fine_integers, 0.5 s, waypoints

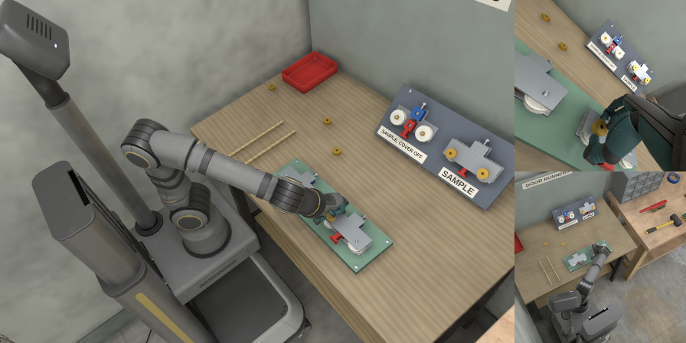R 314 -259 41, -1 1 -100, 98 -19 -2, 16, tips 14 19 90, 14 59 92, 5 37 62. Base. Camera -17 -661 891, 25 59 -77, 80 -57 -17
31404,-25874,4060,-24152,-19857,101,1625,1414,1911,9042,1434,5912,9175,549,3681,6181,0,0,0

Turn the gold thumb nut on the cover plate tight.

31567,-25990,4260,-9318,-29981,4,1637,1464,1893,9044,1439,5851,9167,550,3610,6163,7,3,0
